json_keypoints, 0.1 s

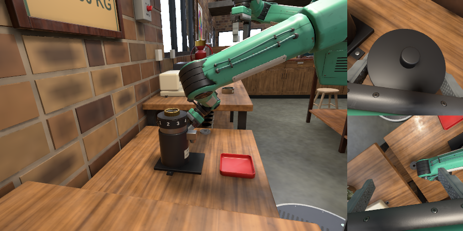R 424 19 467, 0 0 -100, 0 100 0, 110. L 635 209 60, 50 58 -64, 76 -65 0, 103. Camera 119 901 429, 59 -74 -32, -79 -61 -6
{"right": {"points": [424.1, 18.7, 586.9, 423.8, -46.4, 466.9, 423.8, 83.6, 466.8]}, "left": {"points": [575.3, 139.5, 137.6, 681.9, 169.4, 60.6, 588.4, 249.1, 60.3]}}

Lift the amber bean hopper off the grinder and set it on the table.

{"right": {"points": [423.6, 18.6, 587.0, 423.4, -46.4, 467.0, 423.4, 83.6, 467.0]}, "left": {"points": [574.7, 139.8, 133.0, 679.1, 171.3, 56.0, 590.3, 247.5, 55.6]}}
